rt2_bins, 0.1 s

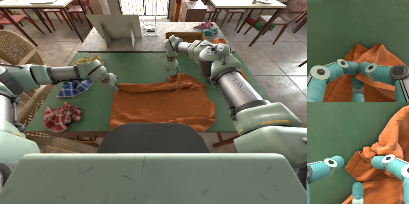R 676 -124 842, 9 -9 -99, -86 -50 -3, 47, tips 0 -32 146, 27 16 146, -27 16 146. L 551 259 860, 41 0 -91, 83 -42 37, 1, tips 0 9 142, 7 -3 142, -7 -4 142. Base. Head 0 58. Camera 96 2 1389, 53 0 -85, 0 -100 0

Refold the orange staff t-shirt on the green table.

0 128 128 124 128 128 128 162 128 128 128 128 128 128 128 128 128 128 128 128 128 128 128 213 128 128 128 128 128 128 128 128 128 128 128 128 128 128
